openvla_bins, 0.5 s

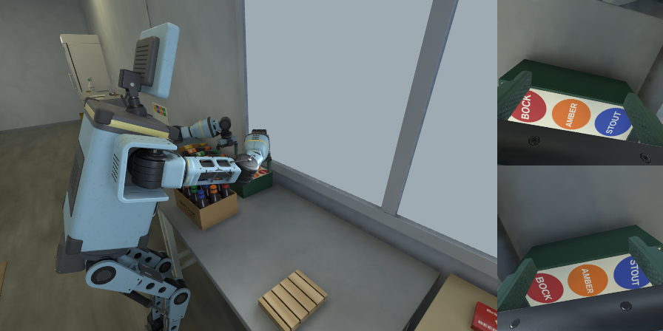R 61 45 1235, 4 91 42, -79 28 -54, 110. L -128 -59 1460, 4 91 42, 79 -29 54, 110. Base. Camera 1444, -3 -91 -42

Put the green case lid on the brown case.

128 159 143 128 130 129 255 132 164 142 128 128 128 255 128 128 128
